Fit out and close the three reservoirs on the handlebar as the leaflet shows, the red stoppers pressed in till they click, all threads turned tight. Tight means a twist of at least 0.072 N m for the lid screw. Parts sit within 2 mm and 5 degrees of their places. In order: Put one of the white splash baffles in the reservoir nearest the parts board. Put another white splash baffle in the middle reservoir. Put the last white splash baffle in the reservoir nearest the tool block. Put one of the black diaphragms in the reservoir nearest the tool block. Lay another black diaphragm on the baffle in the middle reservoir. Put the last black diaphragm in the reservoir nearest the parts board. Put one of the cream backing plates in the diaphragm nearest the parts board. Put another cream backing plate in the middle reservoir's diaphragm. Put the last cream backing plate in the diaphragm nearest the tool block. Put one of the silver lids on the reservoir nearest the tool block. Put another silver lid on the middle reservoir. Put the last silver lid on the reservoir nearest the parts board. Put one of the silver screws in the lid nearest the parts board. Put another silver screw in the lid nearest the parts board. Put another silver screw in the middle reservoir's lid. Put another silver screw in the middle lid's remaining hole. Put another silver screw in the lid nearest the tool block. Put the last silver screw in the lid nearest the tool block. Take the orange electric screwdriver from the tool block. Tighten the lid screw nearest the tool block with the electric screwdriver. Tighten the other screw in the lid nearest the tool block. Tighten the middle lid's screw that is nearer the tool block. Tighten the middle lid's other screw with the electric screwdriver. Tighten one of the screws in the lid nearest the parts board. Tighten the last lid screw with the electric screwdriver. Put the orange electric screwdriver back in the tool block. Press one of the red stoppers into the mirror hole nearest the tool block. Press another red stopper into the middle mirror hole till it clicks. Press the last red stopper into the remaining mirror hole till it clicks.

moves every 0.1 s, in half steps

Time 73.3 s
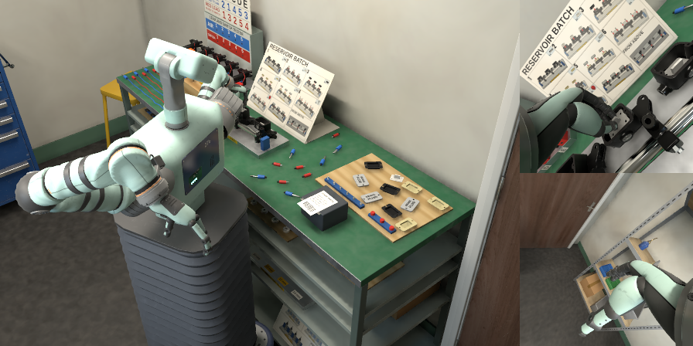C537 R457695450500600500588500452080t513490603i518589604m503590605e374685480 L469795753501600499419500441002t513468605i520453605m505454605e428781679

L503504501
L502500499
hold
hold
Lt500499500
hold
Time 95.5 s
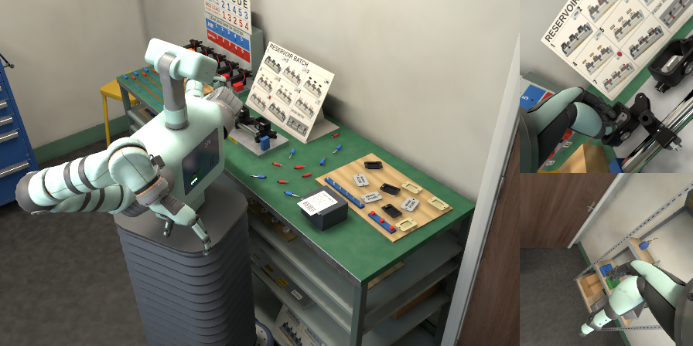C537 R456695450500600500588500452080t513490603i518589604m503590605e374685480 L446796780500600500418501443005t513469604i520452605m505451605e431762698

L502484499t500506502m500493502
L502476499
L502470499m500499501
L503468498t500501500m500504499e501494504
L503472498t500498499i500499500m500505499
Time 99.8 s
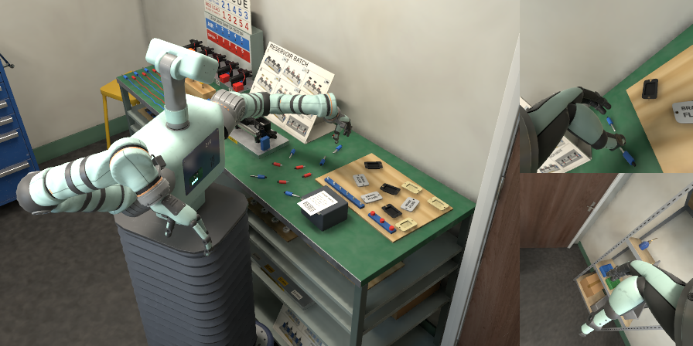C537 R457695450500600500588500452080t513490603i518589604m503590605e374685480 L566786672498600501436500423049t513491604i520430605m506430605e492762700

L573524430498496497500e585512447
L573524430498496497500e576518441
L573528430497496499500e573522430
L573530430497496499500e566524423
L572534431498496497500
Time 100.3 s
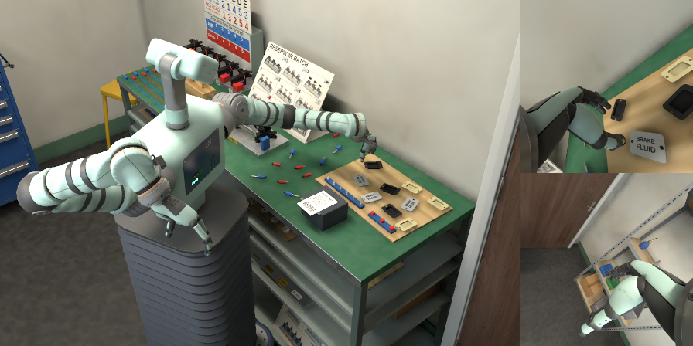C537 R457695450500600500588500452080t513490603i518589604m503590605e374685480 L587794653498600501440500420049t513491604i520430605m506430605e514766682

L568538434498496497500
L562544438
L555546445499498498500
L537542462
L519532478498500497500
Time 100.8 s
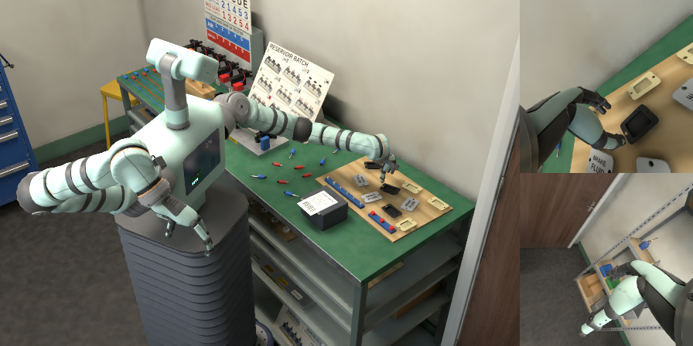C537 R457695450500600500588500453080t513490603i518589604m503590605e374685480 L601806640499600501442500418049t513491604i520430605m506430605e525768663

L508518490
hold
hold
hold
L497498499
hold
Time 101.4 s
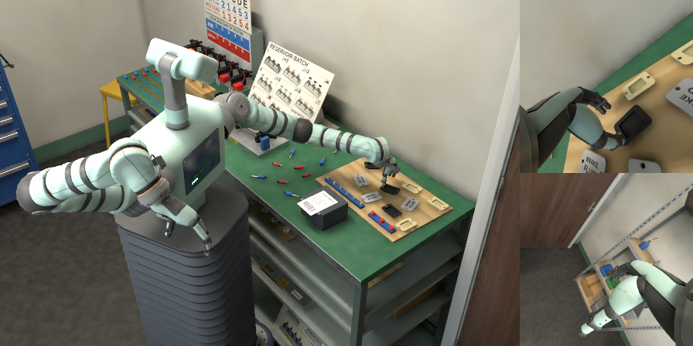C537 R457695450500600500588500452080t513490603i518589604m503590605e374685480 L602808639500600500442500419049t513491604i520430605m506430605e526769662

hold
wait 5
L497496502
hold
L497498502
hold
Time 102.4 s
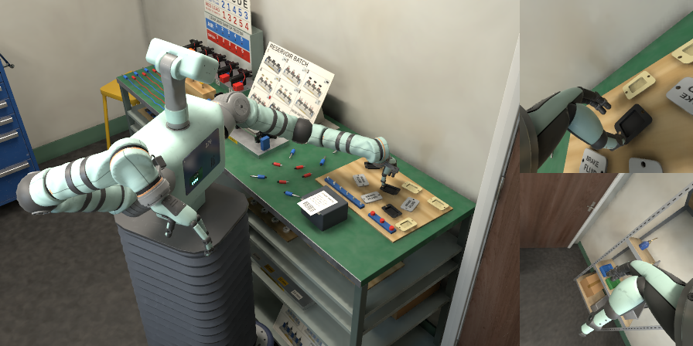C537 R457695450500600500588500452080t513490603i518589604m503590605e374685480 L601808639500600500442500419049t513491604i520430605m506430605e525769662

hold
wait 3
L503504491
L508512483
L509520482
L509524484
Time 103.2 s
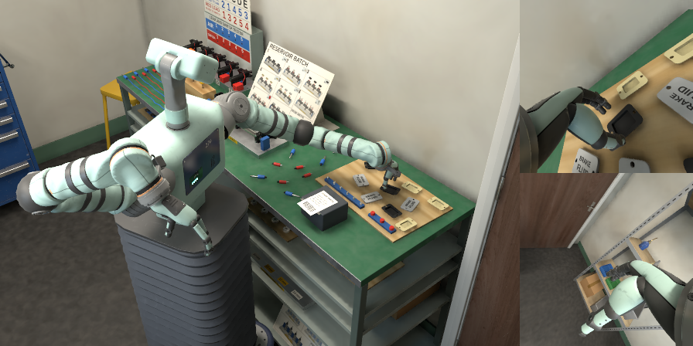C537 R457695450500600500588500452080t513490603i518589604m503590605e374685480 L603811636499600500442500419049t513491604i520430605m506430605e527769659

L503520491
L499516498
L498510501
L498504501
L498500501
